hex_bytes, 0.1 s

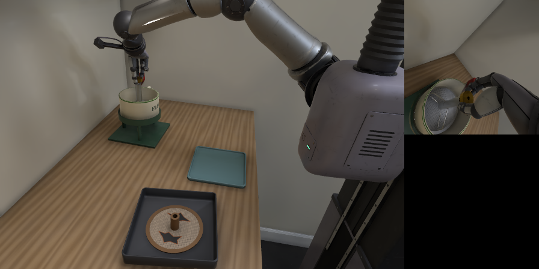R -190 292 804, 0 100 0, 8 0 100, 23, tips 14 19 105, 20 55 105, 5 56 105, -8 36 47. Base. Camera 1359, 4 52 85, 100 -7 0

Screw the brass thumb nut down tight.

80280C80280D811840E76800800800800800800800800800800800800800800800
